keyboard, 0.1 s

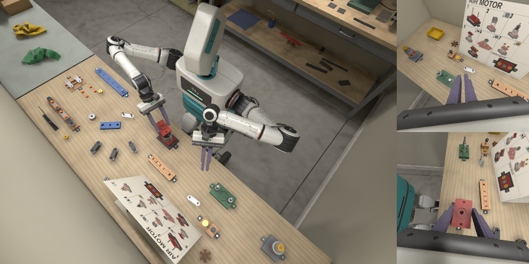R -153 999 576, 33 86 -40, -77 0 -64, 55. L 60 928 330, -5 82 -57, -100 0 10, 9. Base. Camera 1151, 3 88 48, 100 -3 0

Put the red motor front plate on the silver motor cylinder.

R> d4 f7 s1 q1 x8
